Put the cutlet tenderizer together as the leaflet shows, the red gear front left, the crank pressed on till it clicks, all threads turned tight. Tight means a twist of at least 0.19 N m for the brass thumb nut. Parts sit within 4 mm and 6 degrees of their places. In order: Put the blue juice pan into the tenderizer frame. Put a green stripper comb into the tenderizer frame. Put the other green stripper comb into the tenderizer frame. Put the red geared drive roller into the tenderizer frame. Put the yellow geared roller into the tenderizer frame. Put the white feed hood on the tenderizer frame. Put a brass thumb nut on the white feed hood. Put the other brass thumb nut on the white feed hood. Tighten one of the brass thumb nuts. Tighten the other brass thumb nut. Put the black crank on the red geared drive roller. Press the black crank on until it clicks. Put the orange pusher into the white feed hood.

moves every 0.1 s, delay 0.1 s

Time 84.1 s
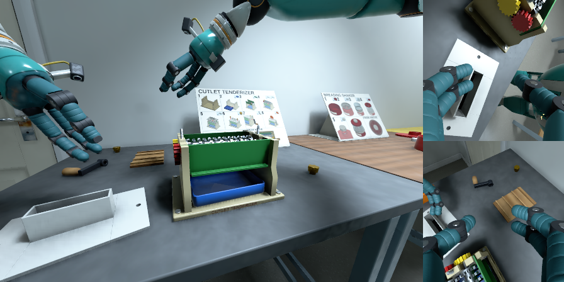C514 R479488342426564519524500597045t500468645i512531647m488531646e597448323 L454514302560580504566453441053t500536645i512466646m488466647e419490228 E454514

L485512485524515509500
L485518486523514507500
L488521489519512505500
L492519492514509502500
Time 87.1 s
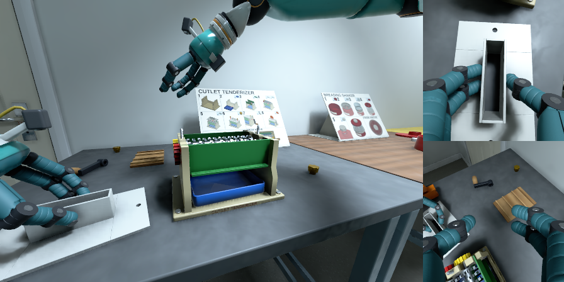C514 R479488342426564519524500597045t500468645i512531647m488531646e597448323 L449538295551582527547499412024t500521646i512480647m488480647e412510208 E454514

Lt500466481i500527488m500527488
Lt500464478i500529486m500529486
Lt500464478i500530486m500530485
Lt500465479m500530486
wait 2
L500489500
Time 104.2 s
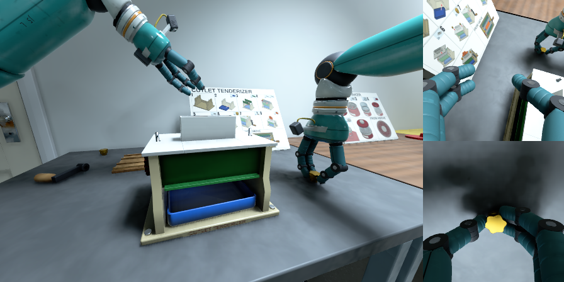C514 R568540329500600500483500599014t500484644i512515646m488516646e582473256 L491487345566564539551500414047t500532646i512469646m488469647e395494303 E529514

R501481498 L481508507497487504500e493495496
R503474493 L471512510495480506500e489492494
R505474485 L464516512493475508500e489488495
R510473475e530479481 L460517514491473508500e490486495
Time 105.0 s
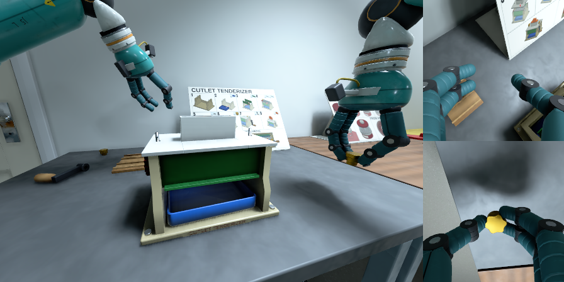C514 R574521312501600500484500599014t500484644i512515646m488516646e599460244 L463500355523582552592499461045t500532646i512470646m488469647e389486299 E529514

R515474460500501501500e527483465 L458517516489472503500e498492500
R515475460499501501500 L458518516488473502500e496486498
R516474460 L458517517488473501500e497487499
R515475460499501500500 L458517517489472499500e499488500
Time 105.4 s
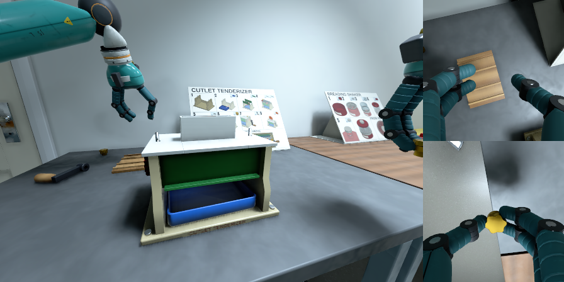C514 R581510295500600501485499599014t500484644i512515646m488516646e611453229 L444507362500591542600500502045t500532646i512470646m488469647e388483299 E529514

R516478460 L459520517489472498500e500490501
R515474462 L458517518489472497500
R514477464 L457518517489472496500
R511482471 L457518517490473495500
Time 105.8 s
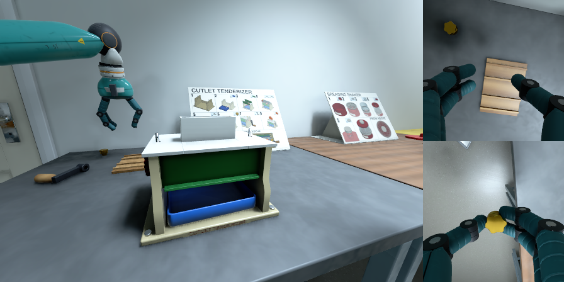C514 R588500278500600500486500599014t500484644i512515646m488516646e618447212 L426515369490597522590500543045t500532646i512470646m488469647e388479299 E529514

R507487479 L457518517491473494500
R504493489 L458519516492473493500
L460517516493474492500
L467515513495479494500
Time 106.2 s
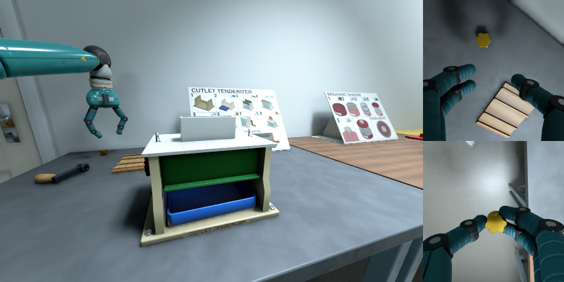C514 R590495270500600500486500599014t500484644i512515646m488516646e621445203 L408523376494600505566500575045t500532646i512470646m488469647e391481302 E529514

L476510510497485496500
R500500500500501500500 L487505505499492498500
hold
hold
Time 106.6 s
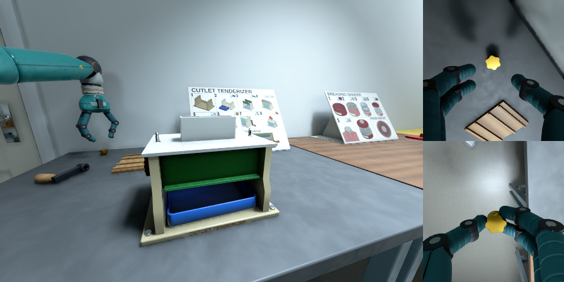C514 R590495270500600500486500599014t500484644i512515646m488516646e621445203 L399527379500600500550500586045t500532646i512470646m488469647e396481306 E529514

hold
L499510501
L499521502
L500527502
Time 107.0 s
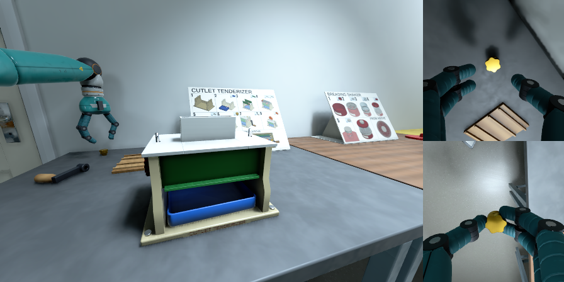C514 R590495270500600500487500599014t500484644i512515646m488516646e621445203 L399530380500600501550500586045t500532646i512470646m488469647e396482306 E529514

L500527501
L499523500
L500517500
L500509500
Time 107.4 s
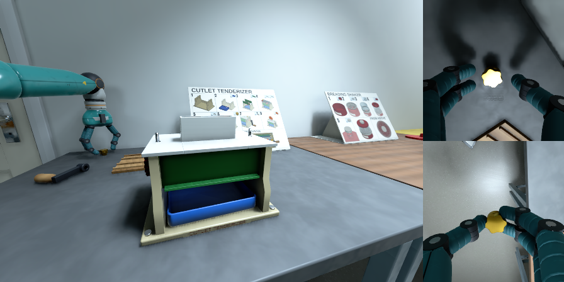C514 R590495270500600500487500599014t500484644i512515646m488516646e621445203 L399540380500600501550500586045t500532646i512470646m488469647e397486305 E529514

hold
hold
Lt500496500i500504500m500505500
Lt500495500i500505500
Lt500495500m500505500
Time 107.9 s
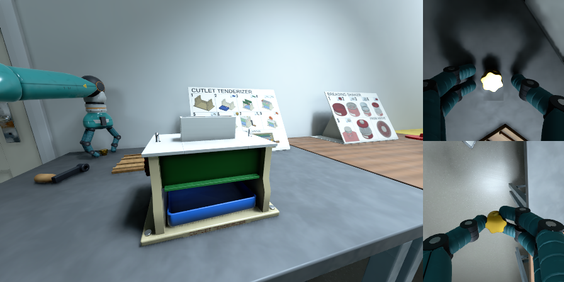C514 R590495270500600500487500599014t500484644i512515646m488516646e621445203 L399541380500600501550500586043t500531646i512470646m488470647e397487305 E529514

Lt500495500i500505500m500505500
Lt500495500i500505500m500505500
Lt500495500m500505500
Lt500495500i500504500m500505500
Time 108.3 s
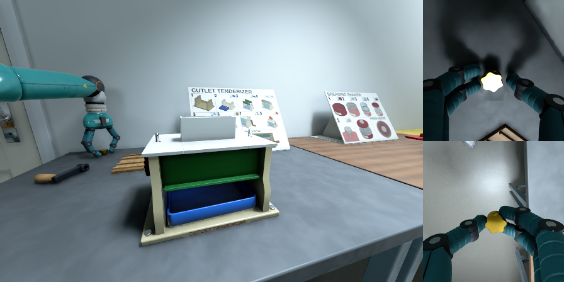C514 R590495270500600500487500599014t500484644i512515646m488516646e621445203 L399541380500600501550500586030t500524646i512477646m488477647e397487305 E529514

Lt500495500i500504500m500505500
Lt500495500i500504500m500505500
Lt500495500i500504500m500505500
Lt500495500i500504500m500505500
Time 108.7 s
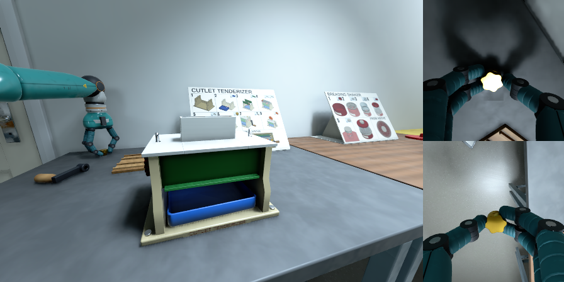C514 R590495270500600500487500599014t500484644i512515646m488516646e621445203 L399541380500600501550500586019t500518646i512481646m488483647e397487305 E529514

Lt500499500i500501500m500501500
Lt500490496i500507498m500508497
Lt500480490i500515494m500515493
Lt500474486i500520491m500520491
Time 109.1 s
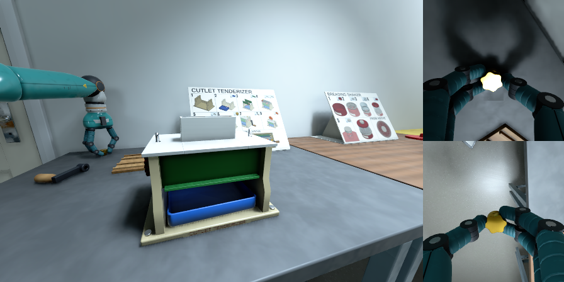C514 R590495270500600500487500599014t500484644i512515646m488516646e621445203 L399541380500600501550500586016t500516646i512482647m488485647e397487305 E529514

Li500521491
Li500522491
Rt500522489i500482493m500480491 Lt500477488
hold
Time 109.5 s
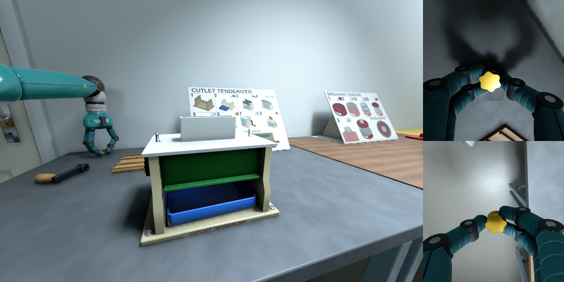C514 R590495270500600500487500599014t500484644i512515646m488516646e621445203 L399541380500600501550500586012t500514644i512483646m488487646e397487305 E529514

L500498500
L500491500
L500483500
L500480500
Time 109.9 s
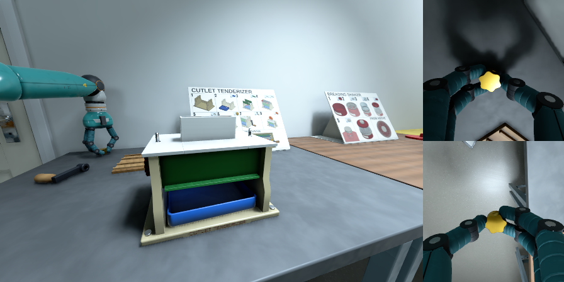C514 R590495270500600500487500599014t500484644i512515646m488515646e621445203 L399540380500600501550500586012t500514644i512483646m488487646e397487305 E529514

L500481500e502495504
L500488500
hold
L500500500
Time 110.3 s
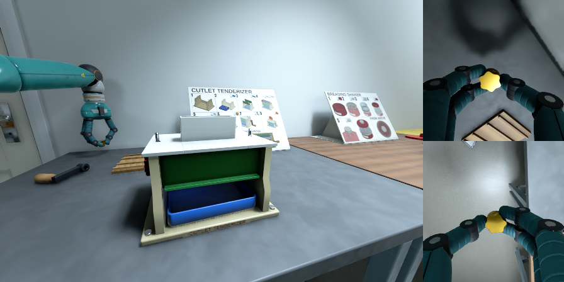C514 R590495270500600500487500599014t500484644i512515646m488515646e621445203 L399533380500600501551500586012t500514644i512483646m488487646e397484306 E529514

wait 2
B501497503
Li500523490 B502493509
B504488516
B505483521
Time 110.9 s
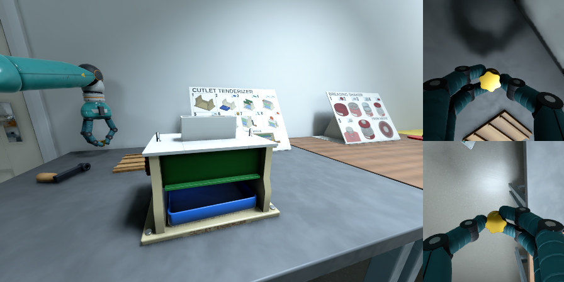C514 R590495270500600500487500599014t500484644i512515646m488515646e621445203 L399533380500600501550500586012t500514644i512483646m488487646e397484306 E529514

B507478527
B508475532
B510472536
B511468540
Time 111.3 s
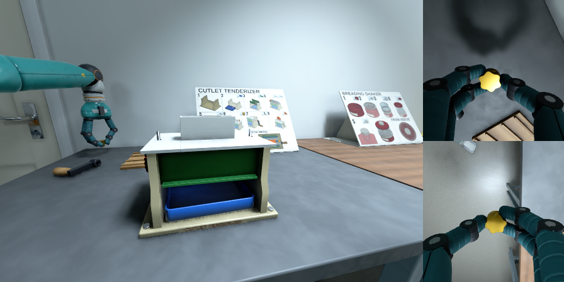C514 R590495270500600500487500599014t500484644i512515646m488515646e621445203 L399533380500600501550500586012t500514644i512483646m488487646e397484306 E529514

B512466543
B512465545
B512464546
B512463547
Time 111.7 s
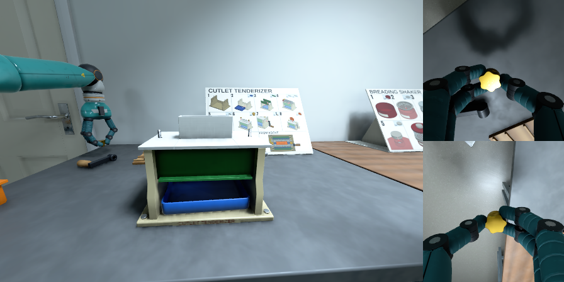C514 R590495270500600500487500599014t500484644i512515646m488515646e621445203 L399532380500600501550500586012t500514644i512483646m488487646e397484306 E529514

B513463546
B512465545
B511467542
B511469539
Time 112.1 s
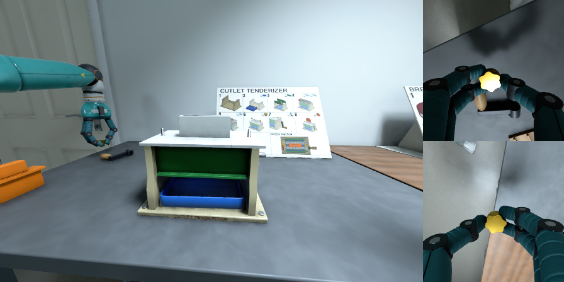C514 R590495270500600500487500599014t500484644i512515646m488515646e621445203 L399532380500600501550499586012t500514644i512483646m488487646e397484306 E529514

B510472535
B508476531
B506480526
B505484521
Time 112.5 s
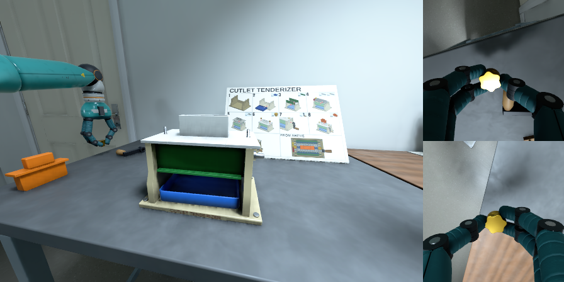C514 R590495270500600500487500599014t500484644i512515646m488515646e621445203 L399532380500600501550500586012t500514644i512483646m488487646e396484306 E529514

L499500500499500500500 B504489514
Lt500478489i500524489m500517493 B502494508
hold
hold
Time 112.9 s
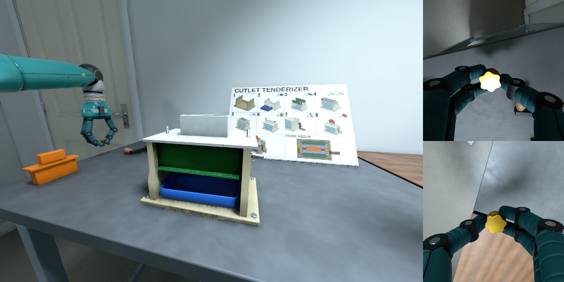C514 R590495270500600500487500599014t500484644i512515646m488515646e621445203 L399532380500600500550500586012t500514644i512483646m488487646e397484306 E529514

hold
hold
hold
hold
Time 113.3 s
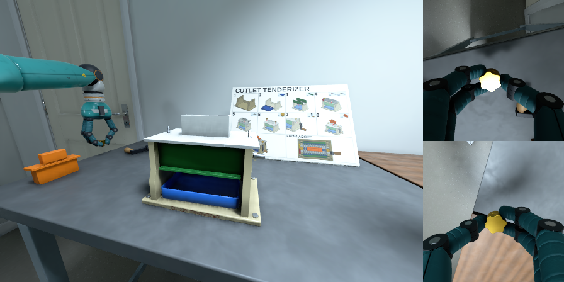C514 R590495270500600500487500599014t500484644i512515646m488515646e621445203 L399533380500600500550500586012t500514644i512483646m488487646e397484306 E529514

hold
R490501506500499500500 L505492496500498500500
R479502514500498500500 L512482492500497500500
R467502521500497500500 L517472488500495500500
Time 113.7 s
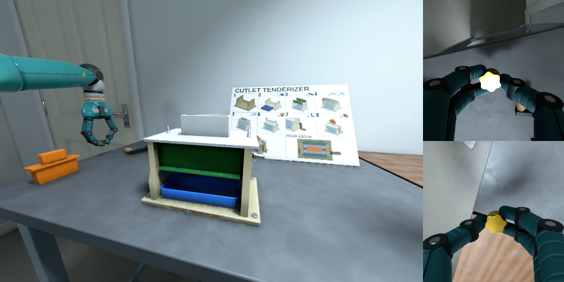C514 R589495271500600500486500599014t500484644i512515646m488515646e621445204 L400531379500600500549500587012t500514644i512483646m488487646e397484306 E529514

R459503526500496500500 L522465485500493500500e488483493
R455504528500495500500 L526463482500492500500e487474492
R455504529500495500500 L530464480500491499500e489469492
R455503529501495500500 L533467478500489499500e492470493
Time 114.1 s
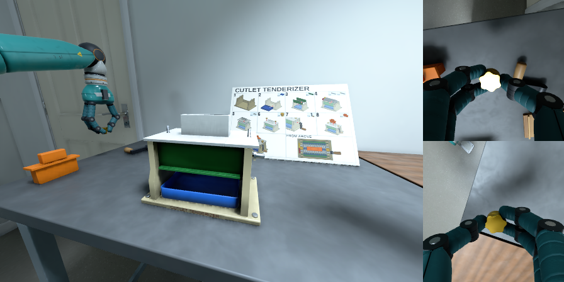C514 R572496281500600499480501598014t500484644i512515646m488515646e614445220 L409518373499600500541500591012t500514644i512483646m488488646e392477303 E529514

R454504529501495500500 L534471476499488499500e495477494
R454506529500495500500 L537478474499487499500e497482496
R454503529501495500500 L539481473499487499500e500486499
R455504529501495500500 L541487472499486499500e502493501
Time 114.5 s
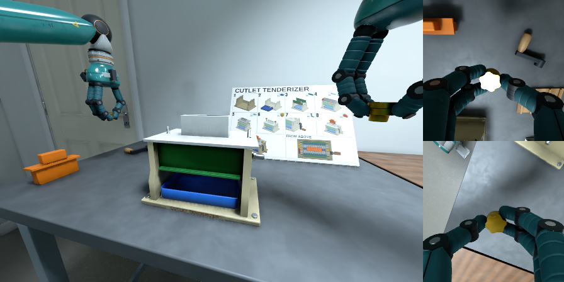C514 R553498294500600499473501596014t500484644i512515646m488515646e600446238 L424505363499600501525500597012t500514644i512483646m488488646e389466300 E529514

R455503529501495500500 L542491472500485499500e503491501
R455503528500495501500 L542496472500485499500
R457504527501495501500 L543499472500485499500
R465505522501496500500 L543502471499485499500e512503511
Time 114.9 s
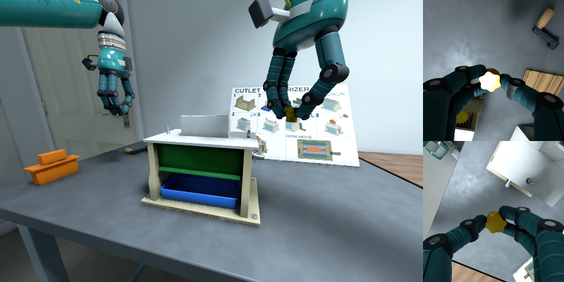C514 R533500307500600499466501594014t500484644i512515646m488515646e582447251 L441502351499600501504499600012t500514644i512483646m488488646e390463300 E529514

R475502516e472500512 L543499472499485499500e513499511
R488500508501499500500 L543499471499485499500e517500513
R496498503 L542498471500486499500e519497513
R500501500 L541500472500487500500e521499514
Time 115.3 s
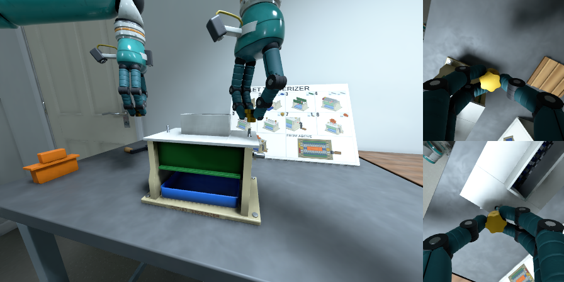C514 R522500314501600500462500593014t500484644i512515646m488515646e570447257 L460502338500600500482500598012t500514644i512483646m488488646e396464305 E529514

L539500474499488500500i500524488m500516494e524499515
L531499479499490499500e520496511
L522500484500493499500e514496507
L511500492
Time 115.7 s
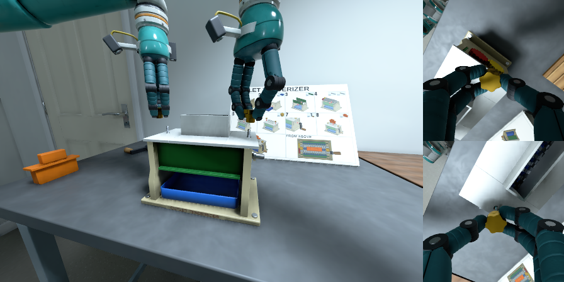C514 R522501314500600500462500592014t500484644i512515646m488515646e570448257 L475502327499600500465500594012t500514644i512483646m488488646e405463311 E529514

Rt500522490i500482492m500479490 L504500497
hold
hold
R500504501 L500503501
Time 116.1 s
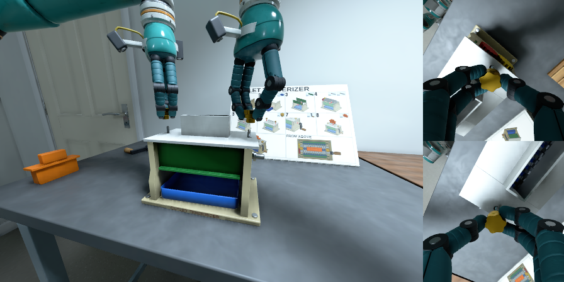C514 R522501314500600500462500593014t500484644i512515646m488515645e570448257 L479502325500600500462500593012t500514645i512483646m488488646e408462312 E529514

R500509501 L501507502
R499510501 L502508502
R500507501 L501507501
R500504500 L500506500
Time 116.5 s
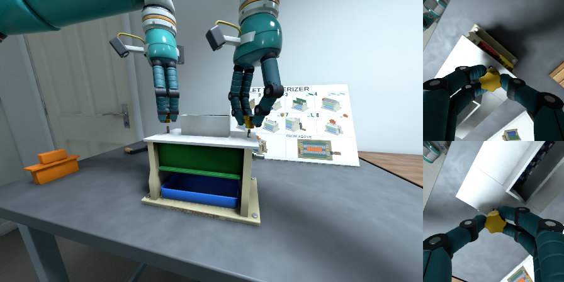C514 R521504314500600500462500592014t500484645i512514646m488515645e570449258 L479504326500600500462500593012t500514645i512483646m488488646e408463312 E529514

L500505500
L500503500
hold
Rm500481491
